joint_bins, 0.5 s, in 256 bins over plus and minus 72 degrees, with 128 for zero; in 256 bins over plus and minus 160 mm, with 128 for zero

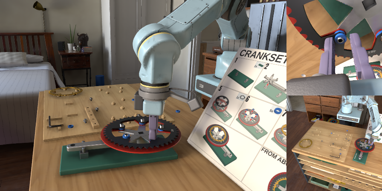R joints -45 66 -23 55 2 73 34, 617 397 913, 1 -1 -100, -49 -87 1, 22. Torso joints 582. Base. Camera 822 866 1156, -34 -89 -29, -93 35 1

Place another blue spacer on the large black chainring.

130 115 128 151 131 116 125 78 128 128 128 128
